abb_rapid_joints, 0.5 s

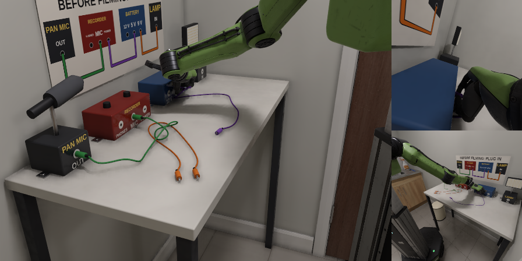R joints -5 54 60 -78 128, 252 -747 24, 2 -43 -90, -63 -71 32, 0, tips 15 39 105, 18 58 107, 7 45 63, -10 43 56. Torso joints 787. Base. Camera 432 464 419, -17 -90 -41, -98 20 -2
MoveAbsJ [-4.9,54.2,59.7,-78.1,127.8], vmax, fine, tool0;
g_MoveTo 0.0;
Set_thumb [15.0,38.6,105.0];
Set_index [18.4,58.1,107.4];
Set_middle [6.6,45.0,63.2];
Set_ring [-9.9,43.0,55.8];
Set_torso [786.8];
Set_base [0.0,0.0,0.0];

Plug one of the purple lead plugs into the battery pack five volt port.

MoveAbsJ [-3.3,54.2,58.5,-77.3,126.4], vmax, fine, tool0;
Set_thumb [20.8,58.9,91.3];
Set_index [23.5,36.9,93.4];
Set_middle [6.6,45.0,63.1];
Set_ring [-9.9,43.0,55.7];
